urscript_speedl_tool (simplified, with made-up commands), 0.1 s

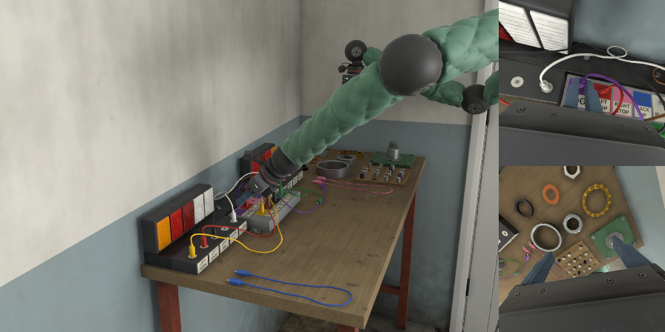R 419 349 1950, 0 100 0, 74 0 67, 110. L -40 529 1355, -64 70 30, 42 0 91, 12. Camera 604, -1 30 96, 100 3 0

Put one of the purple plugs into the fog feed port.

right: speedl(in_tool([0.000, 0.000, 0.000, 0.00, 0.00, 0.00]), a=5)
right: rq_move(0)
left: speedl(in_tool([-0.017, 0.000, 0.025, 0.00, 0.00, 0.00]), a=5)
left: rq_move(255)
